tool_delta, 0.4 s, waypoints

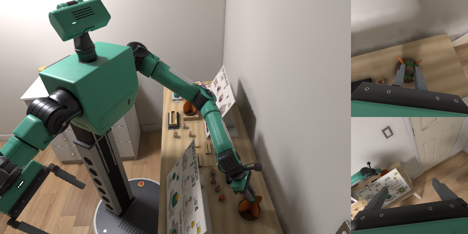R -288 484 290, 73 67 -14, -32 15 -94, 110. L 249 914 574, 47 85 -22, -43 1 -90, 22. Base. Camera 1034, -5 63 78, 100 8 0

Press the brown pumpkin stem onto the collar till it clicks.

R500500500 L501499497500499500520 B500500500
